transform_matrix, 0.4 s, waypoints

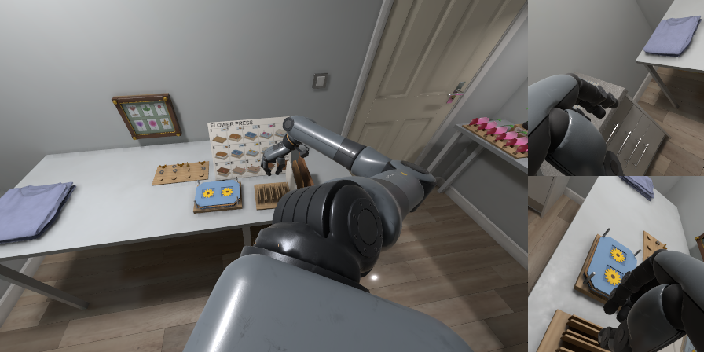R 249 -645 214, -1 -1 -100, 96 29 -1, 15, tips 17 30 124, 25 61 125, 6 62 124, -13 40 66. L 497 162 578, 0 0 -100, -100 0 0, 96, tips 17 13 122, 29 -106 123, 6 -107 125, -18 -107 121. Base. Head -70 45. Camera 78 -77 772, 25 -67 -70, -94 -35 0
right matrix: -0.293 0.956 -0.007 0.249 0.956 0.293 -0.007 -0.645 -0.004 -0.009 -1.000 0.214; gripper: 0.015; thumb: 0.017 0.030 0.124; index: 0.025 0.061 0.125; middle: 0.006 0.062 0.124; ring: -0.013 0.040 0.066
left matrix: 0.000 -1.000 0.000 0.497 -1.000 0.000 0.000 0.162 0.000 0.000 -1.000 0.578; gripper: 0.096; thumb: 0.017 0.013 0.122; index: 0.029 -0.106 0.123; middle: 0.006 -0.107 0.125; ring: -0.018 -0.107 0.121
base: 0.000 0.000 0.000
head: -1.216 0.778

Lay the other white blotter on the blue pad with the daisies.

right matrix: -0.450 0.893 -0.008 0.185 0.893 0.450 -0.004 -0.732 0.000 -0.009 -1.000 0.197; gripper: 0.012; thumb: 0.017 0.032 0.124; ring: -0.013 0.040 0.067
left matrix: 0.000 -1.000 0.000 0.497 -1.000 0.000 -0.001 0.161 0.001 0.000 -1.000 0.578
head: -1.215 0.777
